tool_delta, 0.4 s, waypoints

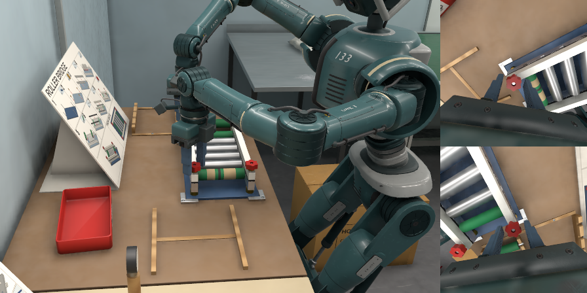R -79 559 1281, 0 100 0, -100 0 9, 44. L -46 559 993, 0 100 0, 57 0 82, 43. Base. Camera 647, 1 45 89, 100 -3 0

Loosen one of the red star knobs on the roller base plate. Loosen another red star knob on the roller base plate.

R499500500500500432480 L500500500500500431481 B500500500
